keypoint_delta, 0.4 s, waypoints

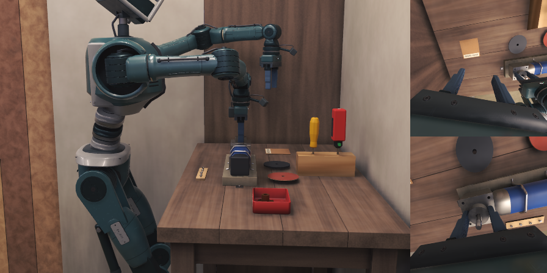R 130 344 1812, 1 100 1, -8 1 -100, 42. L 262 169 2000, 1 100 0, -45 0 -89, 62. Base. Camera 448, 0 18 98, 100 0 0

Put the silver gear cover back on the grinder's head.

R500513500497501491499501511 L502502501500499499500500499 B500500500
